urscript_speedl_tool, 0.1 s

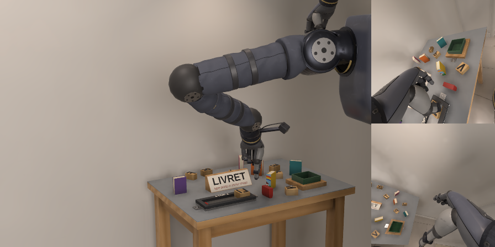R 435 38 1528, 0 100 0, -15 0 99, 96, tips 15 -12 123, 21 106 124, 4 106 125, -13 107 122, -28 104 102. L 223 452 1406, 0 100 -1, -23 -1 -97, 32, tips 15 -14 124, 15 -79 125, 6 -44 74, -10 -40 66, -22 -39 60. Camera 1340, -1 20 98, 100 3 0

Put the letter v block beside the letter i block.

speedl(in_tool([0.000, 0.000, 0.000, 0.00, 0.00, 0.00]), a=5) # right
rq_move(0) # right
set_thumb([0.000, 0.000, 0.000]) # right
set_index([0.000, 0.000, 0.000]) # right
set_middle([0.000, 0.000, 0.000]) # right
set_ring([0.000, 0.000, 0.000]) # right
set_little([0.000, 0.000, 0.000]) # right
speedl(in_tool([0.096, -0.070, -0.002, -0.02, -0.02, 1.27]), a=5) # left
rq_move(171) # left
set_thumb([0.000, 0.000, 0.000]) # left
set_index([0.000, 0.000, 0.000]) # left
set_middle([0.000, 0.000, 0.000]) # left
set_ring([0.000, 0.000, 0.000]) # left
set_little([0.000, 0.000, 0.000]) # left
